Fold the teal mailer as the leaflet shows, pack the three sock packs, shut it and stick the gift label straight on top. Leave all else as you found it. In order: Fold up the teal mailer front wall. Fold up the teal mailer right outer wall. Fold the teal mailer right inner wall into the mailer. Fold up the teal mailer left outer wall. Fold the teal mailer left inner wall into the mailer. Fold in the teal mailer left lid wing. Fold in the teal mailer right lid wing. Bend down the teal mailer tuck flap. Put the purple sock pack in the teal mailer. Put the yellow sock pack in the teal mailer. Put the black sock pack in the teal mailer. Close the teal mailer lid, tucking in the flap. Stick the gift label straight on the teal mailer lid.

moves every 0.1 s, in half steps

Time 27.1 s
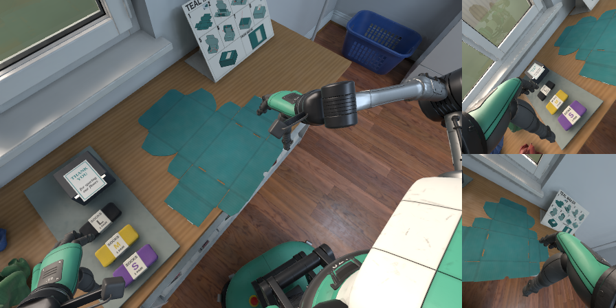C563 R529624333499600500454500589096t515488623i521606624m504606625r487607622l472604602e621596336 L433636256500600500547500411096t515512623i521394624m504394625r487393622l472396602e464643175

hold
R501492498 L501494498
R501478498e500486496 L501478498e499494511
R501460498502500501500e503468490 L501460498502500501500e501482516
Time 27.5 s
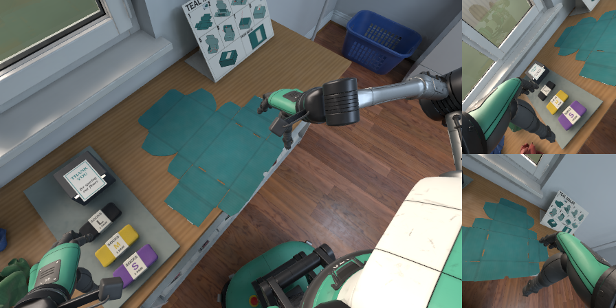C563 R529621333499600500454500589096t515488623i521606624m504606625r487607622l472604602e621595336 L432633256500600501546501411096t515512623i521394624m504394625r487393622l472396602e464643176

R502446496e504452487 L503446499e500466513
R503446495e502454486 L504446497e497460510
R501450498e502456487 L500450500e498458508
R499456502e503456488 L499454502e502458505
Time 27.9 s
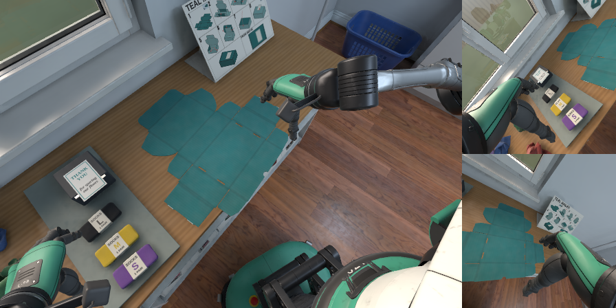C563 R529609333499600501454499589096t515488623i521606624m504606625r487607622l472604602e621585333 L433622256500600501547501412096t515512623i521394624m504394625r487393622l472396602e464635178

R498458504e503454488 L499456502e503458504
R499458502e503456488 L500458500e503460504
R500460500e503458490 L502462501e502464505
R500470500e504466491 L501468503e505470507
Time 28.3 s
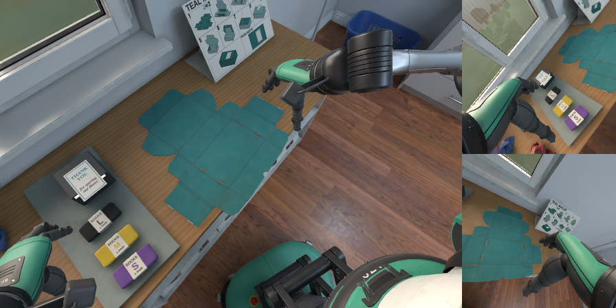C563 R529601333499600501454499589096t515488623i521606624m504606625r487607622l472604602e622576331 L433613256500600501547501412096t515512623i521394624m504394625r487393622l472396602e464627179

R499484502498500499500e503476493 L499484502498500499500e508482506
R498496504 L499496502e506494505
R501504503
hold
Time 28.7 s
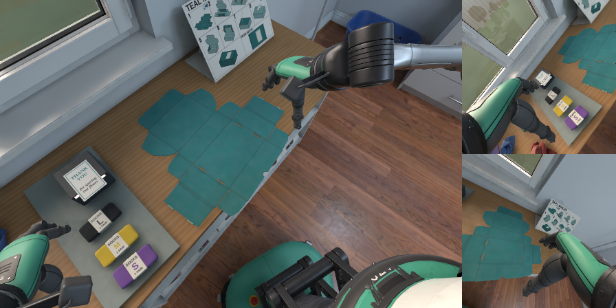C563 R529601333500600500454500589096t515488623i521606624m504606625r487607622l472604602e622573330 L433613256500600500547500412096t515512623i521394624m504394625r487393622l472396602e465624180

hold
hold
B502496504
B506487515
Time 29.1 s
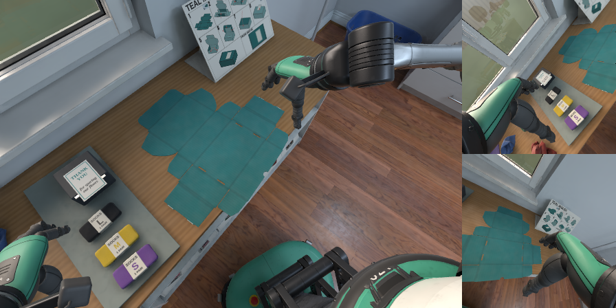C563 R529600333500600500453500588096t515488623i521606624m504606625r487607622l472604602e623573331 L433612255500600500547500412096t515512623i521394624m504394625r487393622l472396602e465624180

B513474531
B520463545
B525453555
B528447563
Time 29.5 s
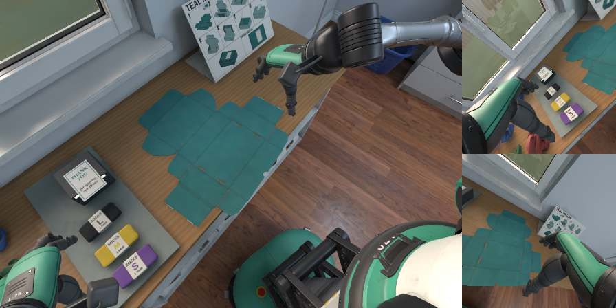C563 R525600342500600500442500581096t515488623i521606624m504606625r487607622l472604602e618573349 L440612252500600500559500419096t515512623i521394624m504394625r487393622l472396602e480624181

B530445567
B530447566
B527450560
B523457551
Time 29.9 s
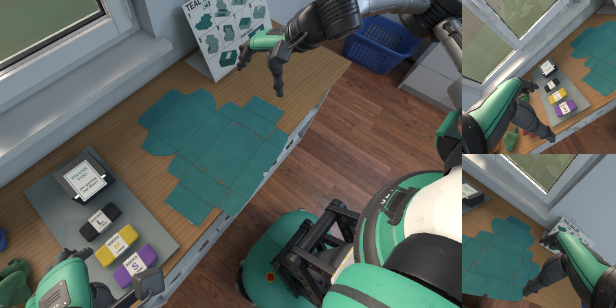C563 R517600352500600500428500569096t515488623i521606624m504606625r487607622l472604602e608573376 L450612248500600500572500431096t515512623i521394624m504394625r487393622l472396602e503624185

B517468538
B510480524
hold
hold
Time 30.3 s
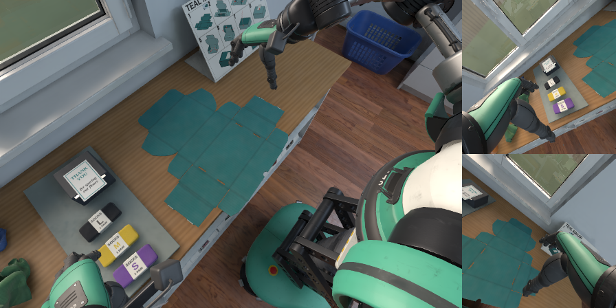C563 R514601356500600499424500565096t515488623i521606624m504606625r487607622l472604602e602573387 L454612248500600500576500435096t515512623i521394624m504394625r487393622l472396602e512624189

hold
hold
hold
hold
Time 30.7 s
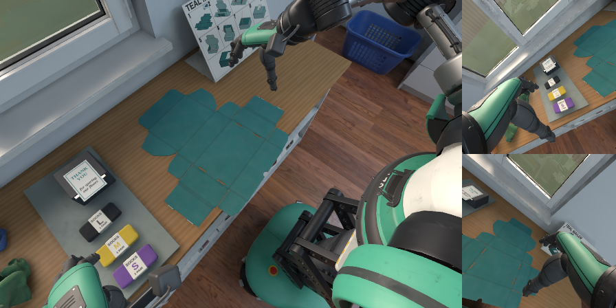C563 R514600355500600500424500565096t515488623i521606624m504606625r487607622l472604602e602573387 L454612247500600500576500435096t515512623i521394624m504394625r487393622l472396602e512624189

hold
hold
hold
Lt511493502i500495498m500498500
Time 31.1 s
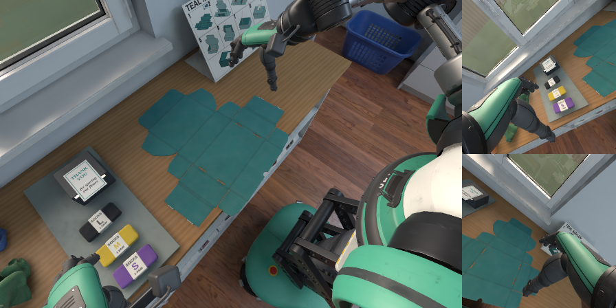C563 R514600355500600500424500565096t515488623i521606624m504606625r487607622l472604602e602573387 L453612247500600500576500435096t515512623i521394624m504394625r487393622l472396602e512624189

Lt543468499i502485493m500490498r499495498l499499499
Lt560437483i504470481m500476494r498486495l496494496
Lt547414463i505471479m500461483r496472485l492487489
Lt503412452i504475478m500465480r496470480l490485487
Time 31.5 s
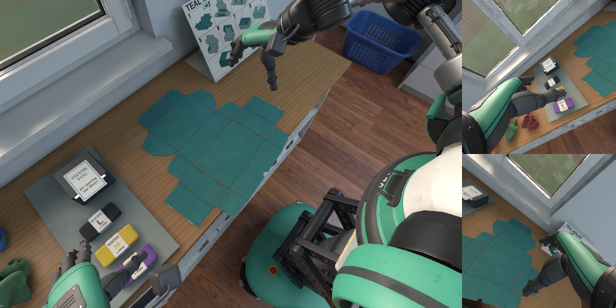C563 R514600355500600500424500565096t515488623i521606624m504606625r487607622l472604602e602573387 L454612247500600500576500435073t576457610i524369610m504369620r486379616l469392600e512624189

Lt484442466m500482487l492487487
Lt480472483i501494493m501492491r498488489l495492492
Lt489491495m501496496
Lt493496499i500501500l499497496
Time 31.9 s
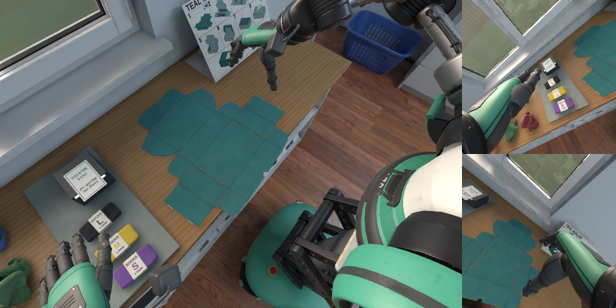C563 R514600355500600500424500565096t515488623i521606624m504606625r487607622l472604602e602573387 L453612247500600500576500435031t560399576i527357598m504348603r482356598l461380589e512624189

Rt511507502i500505498m500502500 Ll499498497
Rt543533499i502515493m500510498r500506498l499501499 Li500499499l499498497
Rt560563483i504530481m500524494r498514495l496506496 Lt499499499
Rt547586463i505529479m500538482r496528485l492513489 Lt501500499
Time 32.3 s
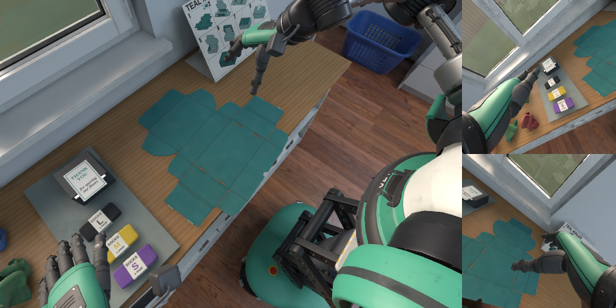C563 R514600355500600500424500565089t555515623i523620617m504617624r487613620l471604602e602573387 L454612247500600500576500435030t556397575i527356597m505347602r482355598l460380589e512624189

Rt503588452i504525478m500535480r496530480l490515487 Lt501500499
Rt484558466m501518488l492513487 Lt500500499
Ri501506493m501507494r498511489
Rt488508497m500504496r499505495
